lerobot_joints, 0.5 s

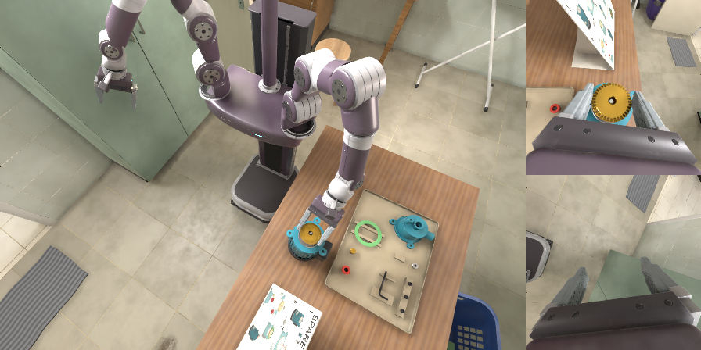R joints 43 -5 12 126 0 21 99, 323 -430 354, 32 -29 -90, 54 -73 42, 94. L joints 55 13 37 115 101 41 21, 381 399 229, 70 -11 -70, -16 -99 -1, 69. Torso joints 745. Base. Camera 598 372 1004, -37 -25 -89, -50 87 -3
{"right_j1.pos": 42.8, "right_j2.pos": -4.6, "right_j3.pos": 12.4, "right_j4.pos": 126.3, "right_j5.pos": 0.5, "right_j6.pos": 20.5, "right_j7.pos": 99.1, "right_grip.pos": 100, "left_j1.pos": 55.0, "left_j2.pos": 13.4, "left_j3.pos": 36.6, "left_j4.pos": 114.7, "left_j5.pos": 100.7, "left_j6.pos": 40.5, "left_j7.pos": 20.7, "left_grip.pos": 74, "t1.pos": 745.2, "forward.pos": 0.0, "left.pos": 0.0, "turn_left.pos": 0.0}

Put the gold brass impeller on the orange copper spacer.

{"right_j1.pos": 42.8, "right_j2.pos": -4.5, "right_j3.pos": 12.4, "right_j4.pos": 126.3, "right_j5.pos": 0.5, "right_j6.pos": 20.4, "right_j7.pos": 99.0, "right_grip.pos": 100, "left_j1.pos": 55.4, "left_j2.pos": 13.9, "left_j3.pos": 36.9, "left_j4.pos": 114.3, "left_j5.pos": 100.7, "left_j6.pos": 40.7, "left_j7.pos": 20.2, "left_grip.pos": 63, "t1.pos": 745.5, "forward.pos": 0.1, "left.pos": -0.2, "turn_left.pos": 0.0}
